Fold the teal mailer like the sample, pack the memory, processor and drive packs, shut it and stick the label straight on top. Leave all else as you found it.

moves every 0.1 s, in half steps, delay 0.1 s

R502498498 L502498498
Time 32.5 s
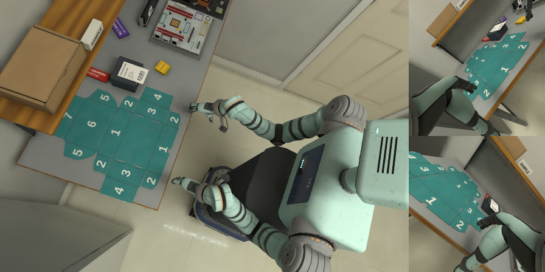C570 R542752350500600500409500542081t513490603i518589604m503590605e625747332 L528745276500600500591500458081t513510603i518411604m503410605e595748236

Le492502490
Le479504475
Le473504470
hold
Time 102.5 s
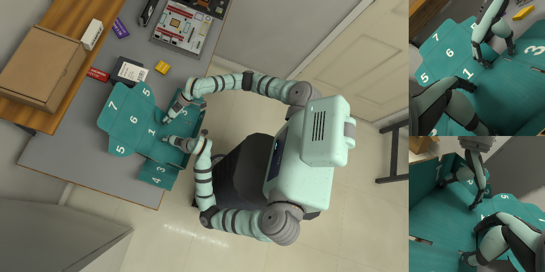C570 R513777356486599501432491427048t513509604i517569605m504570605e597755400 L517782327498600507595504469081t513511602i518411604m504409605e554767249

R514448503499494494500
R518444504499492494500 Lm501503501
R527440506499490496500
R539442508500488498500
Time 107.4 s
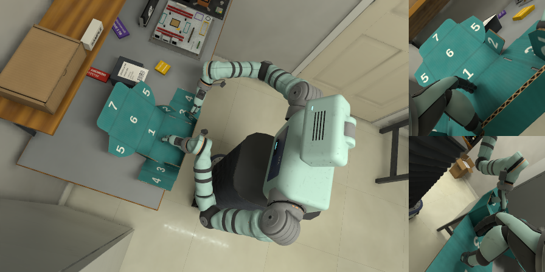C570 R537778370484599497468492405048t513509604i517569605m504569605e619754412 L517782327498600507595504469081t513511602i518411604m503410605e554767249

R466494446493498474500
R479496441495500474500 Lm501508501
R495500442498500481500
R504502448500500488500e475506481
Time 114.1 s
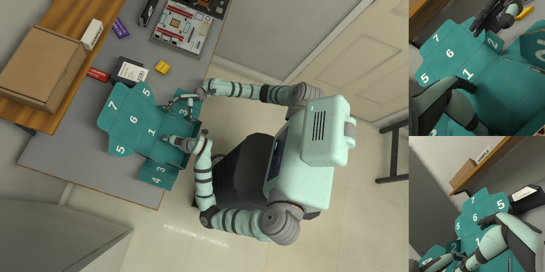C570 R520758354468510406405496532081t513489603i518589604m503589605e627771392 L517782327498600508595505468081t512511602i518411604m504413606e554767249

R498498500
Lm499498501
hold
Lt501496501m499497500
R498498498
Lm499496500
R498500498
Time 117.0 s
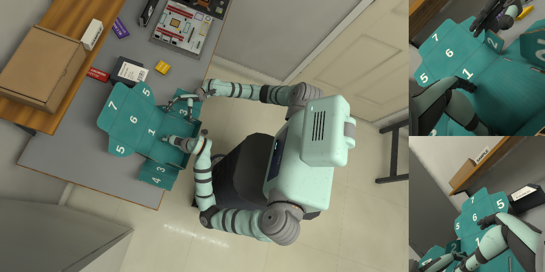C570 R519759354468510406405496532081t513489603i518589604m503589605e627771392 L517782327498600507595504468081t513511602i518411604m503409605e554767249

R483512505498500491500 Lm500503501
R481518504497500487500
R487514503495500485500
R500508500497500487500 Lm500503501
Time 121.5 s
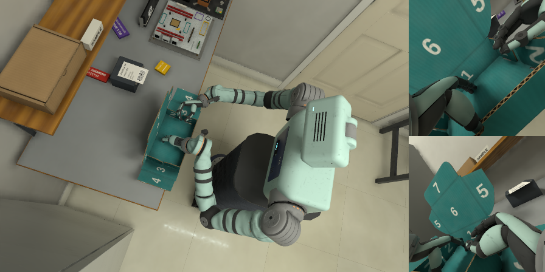C570 R525768352467511406406491532007t517529603i517552605m505546603e633775386 L517782327499600507595504468081t513510603i518411604m503411605e554767249

R496512501t495494501
Lm500505501
Rm499507502 Lm500505502
hold
hold
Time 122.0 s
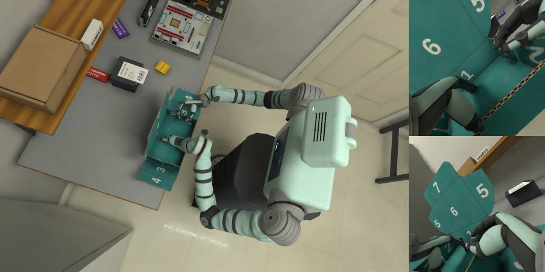C570 R525768352467511406406491532008t518529603i517553605m505547603e633775386 L517782327498600507595504468081t513509603i518411604m503411605e554767249

hold
Lm500504501
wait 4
Lm500503500
hold
hold
Lt500497500
Lm500502501
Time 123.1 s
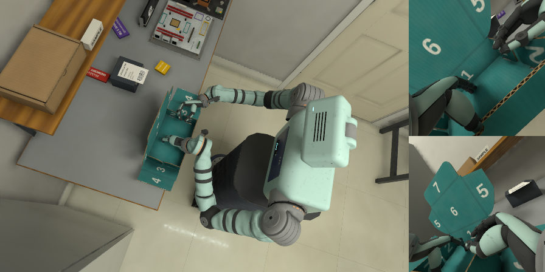C570 R525768352467511406406491532009t518529603i517553605m505547603e633775386 L517782327499600507595504468081t513509602i518411604m503411605e554767249

hold
hold
hold
hold
Lm500502501
hold
hold
Lm500501501
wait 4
R494508501501500506500 L496494499t500488503i500508501m500504500
R494504501502500513500 L495472495502502500500t500489503i500509502m500509500
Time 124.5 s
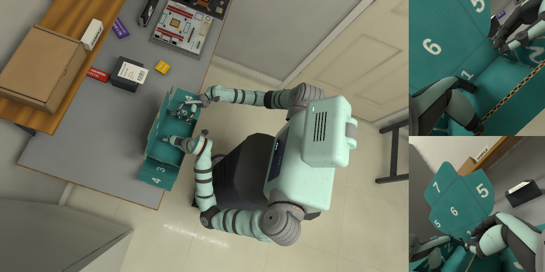C570 R525768352467511406406491532010t518528604i517553605m505548603e633775386 L518782327498600507595504468081t513508602i518411604m504411606e554767249

R496502499500498508500 L486450479505512505500t500493502i500508501m500510500
L480442459506524511500t500493501i500505501m500501500e469480443
L476442448505530513500t500479499i499514501m500503500e463472423
L473442443508532512500t500501500i500501500m500500499
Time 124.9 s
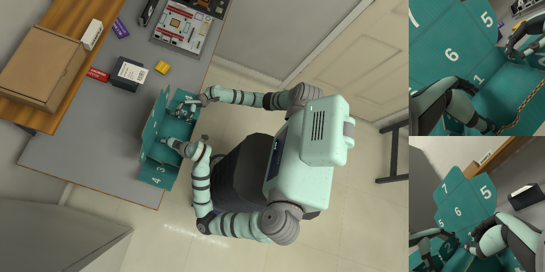C570 R524768352467511406406485532014t517525604i517553605m505551604e633776384 L514771321494599511590510457064t513497605i518421606m504419606e551765243

R500506500 L471444443508532512500t500491500i500508500m500507500
L473448443507532514500t500511499i500495499m500502500
L472454439507532514500
L469460432507530514500
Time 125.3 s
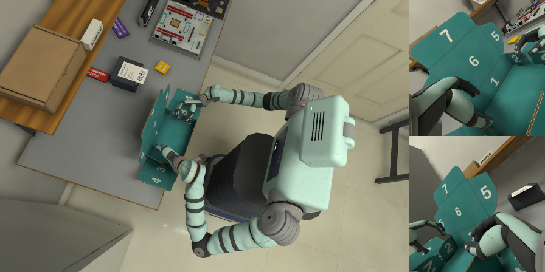C570 R524768352467511406406485532014t517525604i517553605m505551604e633776384 L507759308487597519575522437056t513493605i518426606m504423605e546758224

Rt496498500 L468466428506532511500
L468470426506532511500
Rt496499500 L468476428508532512500e528472430
Rt496500500i500499500m499502501 L471484431507532514500e532480443
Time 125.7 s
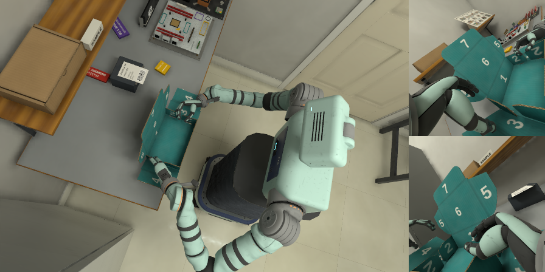C570 R524768352467511406406485532014t517526604i517553605m505551604e633776384 L500752292484595528555532423064t513499604i518423605m504422605e548748204

L478498438507532514500e533488456
Rt496500500 L483512443507532514500e535500468
Rt496499500 L487520444505532513500e533508480
Rt496498500 L488524447505532513500
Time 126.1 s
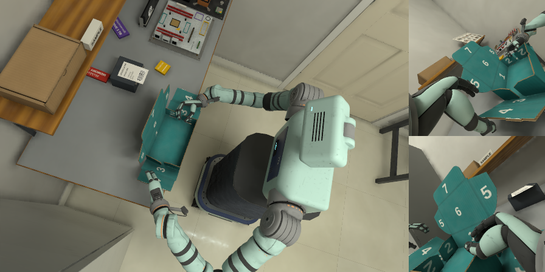C570 R525768352467511406406485532012t517527604i517552605m505551605e633775384 L496752278482591538531541414064t513499604i518423605m504422605e556746194

Ri500501500 L490526449507532514500
Rt496497500 L490528451505530513500
Rm499503501 L495538466504522509500
Rt496497501 L499548485503512505500
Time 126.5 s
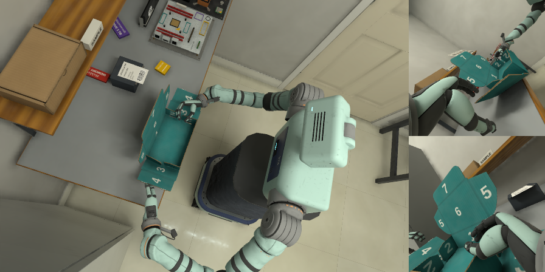C570 R524768352467511406406485532013t517526604i517553605m505551605e633775384 L493759267483587546506548412064t513499604i518423605m504422605e560749193

Rt496498501 L500550498500506502500
Rt496500500i500499500m499502500 L503544505
Rt496499500 L503526507
hold
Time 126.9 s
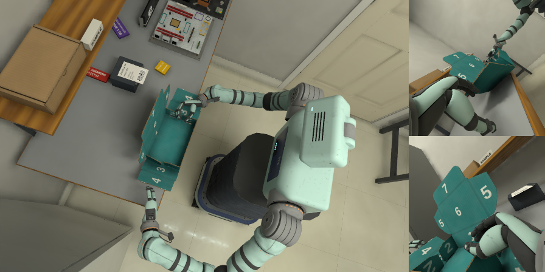C570 R525768352467511406406485532013t517526604i517553605m505551605e633775384 L494769267484586548502549413064t513499604i518423605m504422605e563754196

Rt496498500 L500498502
Rt496497500i500501500
Rm499503501
hold
L500498502
Rt496499501i500499500 L499498504
Rt496499500m499502500
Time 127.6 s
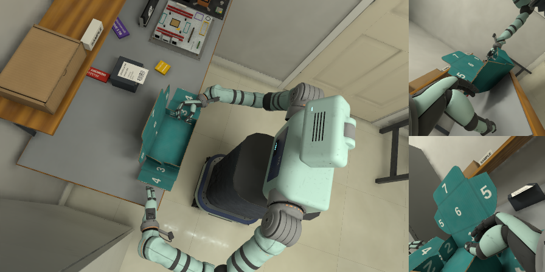C570 R524768352467511406406485532013t517526604i517553605m505551604e633775384 L493769267484586548502549413064t513499604i518423605m504422605e563754196

hold
hold
Rt496498500i500501500m499503501 L504498511
Rt496497501 L508496522
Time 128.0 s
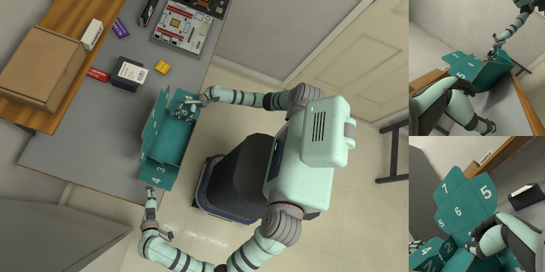C570 R525768352467511406406485532012t517527604i517552605m505551604e633775384 L493770267484586548502549413064t513499604i518423605m504422605e563754196

L509480537502508500500
L510464549504516499500
Rt496498500 L512462553507520495500
L511466555509522494500
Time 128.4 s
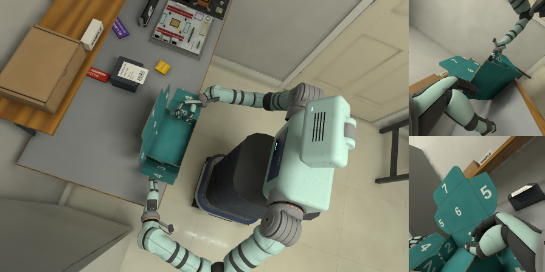C570 R525768352467511406406485532014t517526604i517553605m505551604e633775384 L496765276488585551495550414064t513499604i518423605m504422605e559754199

Rt496498500 L511474557511524494500
L509480555513524497500
L508486551513522498500
L508490549513520498500
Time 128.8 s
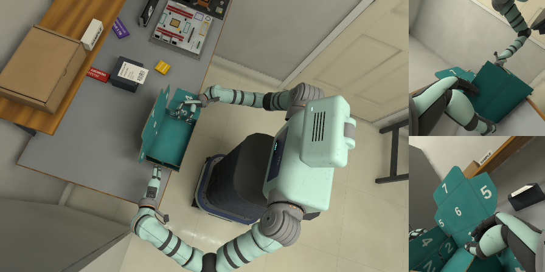C570 R524768352467511406406485532014t517526604i517553605m505551604e633775384 L498760288501581559482558421064t513499604i518423605m504423605e551753206

L511494545511514498500
Rt496497500 L512498541508506500500
L513500537506502499500i500498500
L513504535504500499500
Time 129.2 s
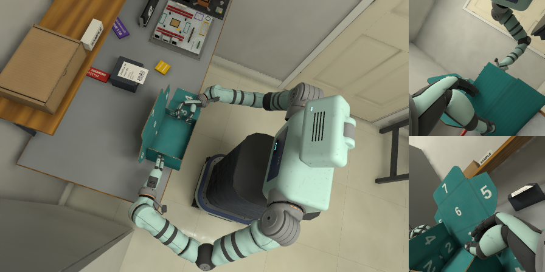C570 R524768352467511406406485532013t517526604i517553605m505551604e633775384 L501759298507576565476564427063t513499604i517424606m504422605e548755214

L512508533
Rt496499501i500499500 L510512531i501497499
Rt496500500m499502500 L510516529i501496499
Ri500498500 L509518526495500503500
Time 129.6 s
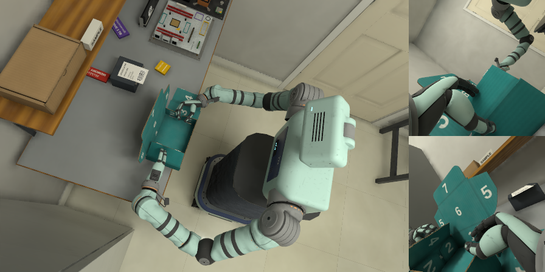C570 R524768351467511406406485532013t517526604i517553605m505551604e633775384 L503762305508575566476565428064t513499604i518423605m504422605e549758219

Rt496499500i500499500 L508520522489500504500
Rt496498500m499502501 L505518515485500505500
Rt496497500i500501500 L502514509482500507500i500501500
L501510506480498506500
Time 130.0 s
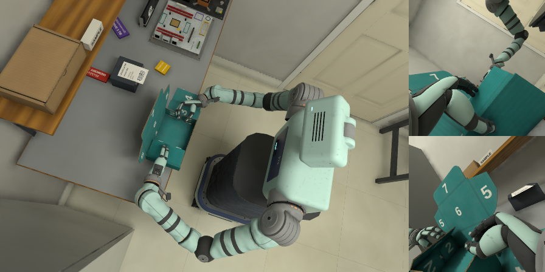C570 R524768351467511406406485532012t517527604i517552605m505552604e633775384 L504766308505580559474558423065t513499604i518420605m504422605e548758221

L501510504480500506500
Rt496496501i500501500 L502508502480500506500i500501501
Li500502501
L500500502496500501500
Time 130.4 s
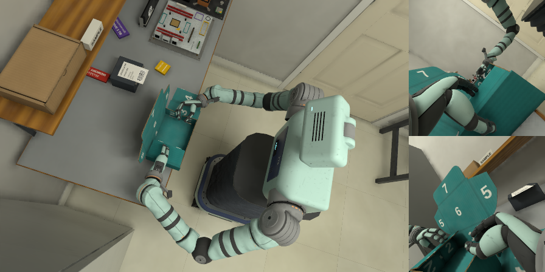C570 R524768352467511406406485532013t517526604i517553605m505551604e633775384 L504768309501588548472546416066t513499604i518421605m503421605e545755220

L500500502m500501500
Li499502500
Lm500501500
R500504500496500497500 L501500504497500504500t500494500i500505500m500505500
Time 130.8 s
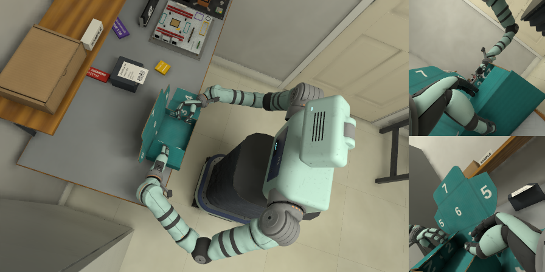C570 R524768352467511406406485532014t517526604i517553605m505551604e633775384 L504768309501588547472545415065t513499604i518422605m503422605e545755220

R500502500495500493500 L500502510493500507500t500488500i500510500m500511500
R500500502496500491500 L500506512490498508500t500487500i500512500m500512500
L501512506487496514500t499500500i500512500m500512500
Rm499502501 L502516502486494518500t500499500i500502500m500502500
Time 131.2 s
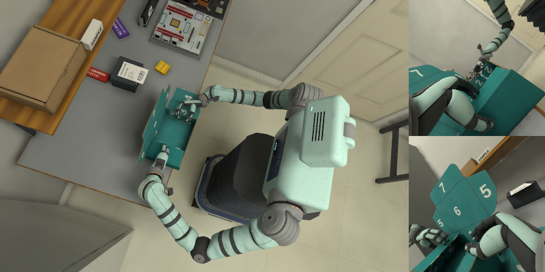C570 R524768352467511406406490532015t515525604i517553605m505551605e633775386 L504769310496591542470539413051t513494604i518429605m503430605e544754220

R502502500 L500518502488494520500t501493500i500502500
L498518500489494522500t501491500m500497500
L496518499489494524500t500491500i500504500m500502500e514514501
L496518499489496526500i500506500
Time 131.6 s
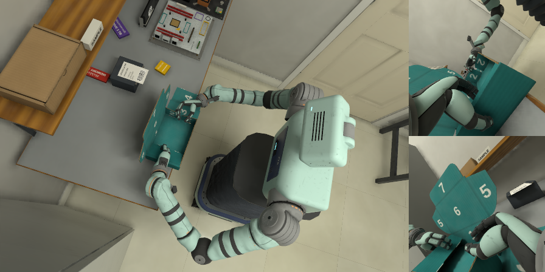C570 R524768352467511406406490532015t515525604i517553605m504552605e633775386 L503773310479592533469526408046t513490604i518431605m503431605e545755219

L496516499491496527500i500507500m500504500
L496516499491496527500t500495499i500507499m500503499
L496514497489496526500t500495499i500506499m500504499
L498510498490498520500t500494499i500506499m500504499
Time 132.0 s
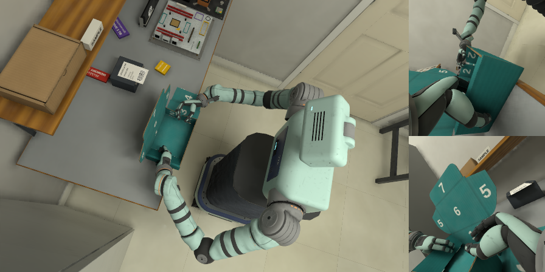C570 R524768352467511406406490532015t515525604i517553605m504552605e633774386 L501777309460588525468512406036t513485604i518437605m503435605e548757219

L498504498494500509500t500494500i500506500m500504500
L498500500495500503500t500492500i500506500m500504500
L498500500t500492499i499506499
Lt501490498i499508498m500504499
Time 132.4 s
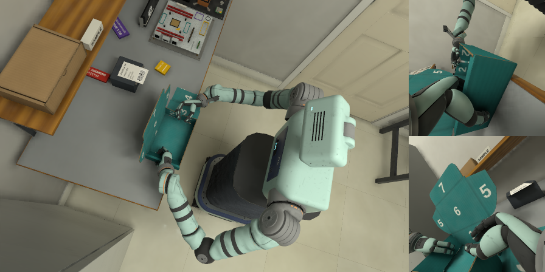C570 R524768352467511406406490532015t515525604i517553605m504552605e633774386 L501778309454586520468505405028t513481604i518441605m503440605e548758219

Lt501489497m500505499
Lt501488497i500508498
Lt501490498i500506499
Lt502487497i500507499m500502500
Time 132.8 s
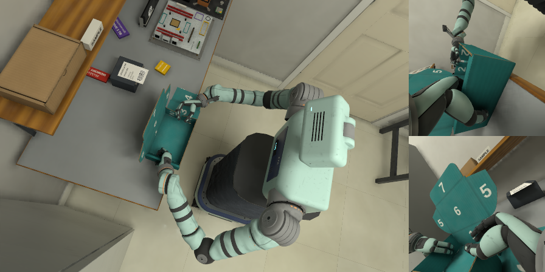C570 R524768351467511406406490532015t515525604i517553605m504552605e633774386 L500778308454586520468505405020t512477603i517445604m504445604e548758219

L502500500t502486497i500507499m500502500
L500502498t502484496i500509498m500504500
L500500498t502486496i500510497m500504499
L501498496t502485495i499512496m500506499
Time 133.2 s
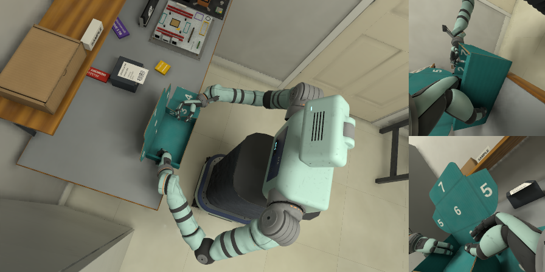C570 R524768352467511406406490532015t515525604i517553605m504552605e633774386 L500778308454586520468505405012t512472603i518448604m503447604e548758219

L499500496t502484495i499513496
L499500496t503484494m500506498
L501498496t503484494i500511496m500505499
L499498496t503484494i500513495m500507498
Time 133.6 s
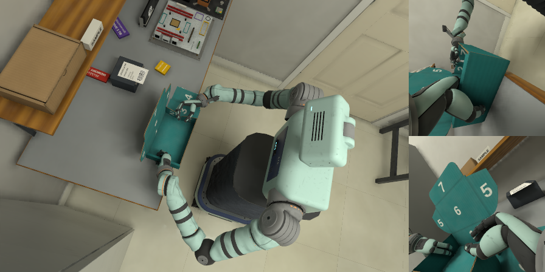C570 R524768352467511406406490532015t515525604i517553605m504552605e633774386 L500778307454586520468505405005t512468602i517451604m503450604e549758218

L499498496t503483493i499515494m501508497
Lt503482492i499516493m501509496
L499500496t504481491i499517492
Lt504480491i499518492m500510496
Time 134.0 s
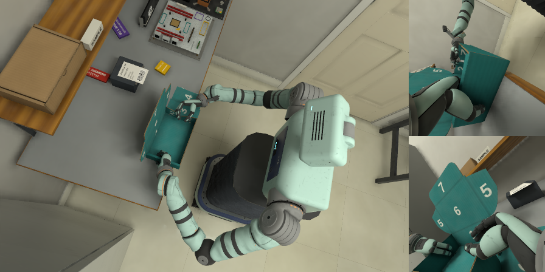C570 R524768352467511406406490532015t515525604i517553605m504552605e633774386 L500778307454586520468505405004t513467603i521452604m504450604e549758218

L499500496t503479490
Lt503477489m500510496
Lt504477488i498519491m500510495
hold
Lt505476487i499518491m501511494
L498502498502500498500t504480491i499515493m501510495
